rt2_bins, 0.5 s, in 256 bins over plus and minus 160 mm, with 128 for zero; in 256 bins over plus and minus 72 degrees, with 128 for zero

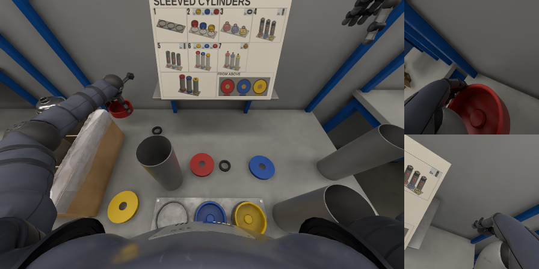R 500 -360 1234, 0 0 -100, 97 -26 0, 96, tips 15 -12 123, 21 106 124, 4 106 125, -13 107 122, -28 104 102. L 675 451 817, 0 0 -100, -46 -89 0, 96, tips 15 14 121, 22 -114 119, 4 -111 124, -13 -107 121, -27 -102 104. Base. Head 0 55. Camera 122 0 1346, 57 0 -82, 0 -100 0

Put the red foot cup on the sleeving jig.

0 128 128 128 128 128 128 0 128 128 128 128 128 128 128 128 128 128 128 128 128 128 128 120 103 219 129 128 105 0 128 128 128 128 128 128 128 128 128 128 128 128 128 128 128 128 128 128 128 128
